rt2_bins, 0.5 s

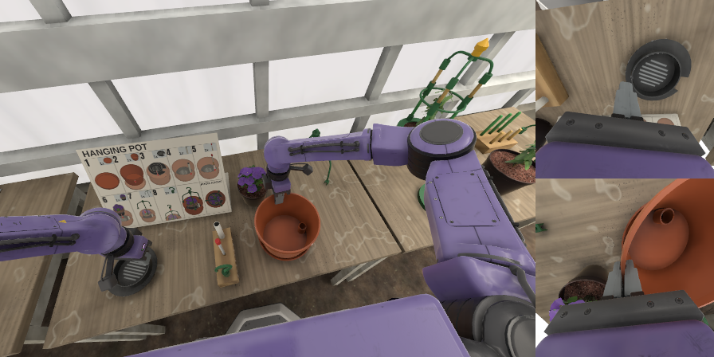R 489 -112 108, -11 -1 -99, -99 -9 11, 8. L 359 301 108, 0 -1 -100, 22 98 -1, 0. Base. Head -10 54. Camera 122 -13 743, 58 -10 -81, -17 -99 0

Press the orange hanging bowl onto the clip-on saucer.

0 128 128 128 128 128 128 255 129 161 116 128 128 143 255 128 128 128 128 128
